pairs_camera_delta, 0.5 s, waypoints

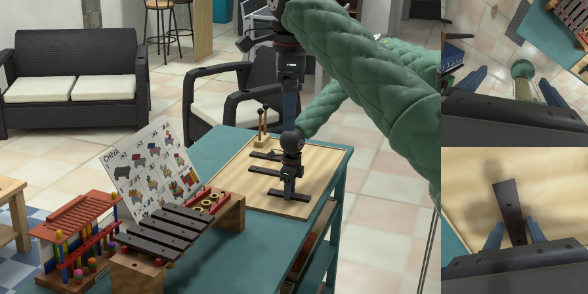R 249 168 2028, 0 91 41, 38 -38 84, 48. L 125 -65 1045, 0 91 40, 7 -40 91, 110. Base. Camera 1003, 0 -91 -41

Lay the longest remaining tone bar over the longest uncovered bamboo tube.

R: position x=+0 y=-1 z=+0 rotation rx=-0.1 ry=+0.0 rz=-0.1 grip=-48 | L: position x=+0 y=+0 z=+0 | base forward=+0 left=+0 turn_left=+0.0
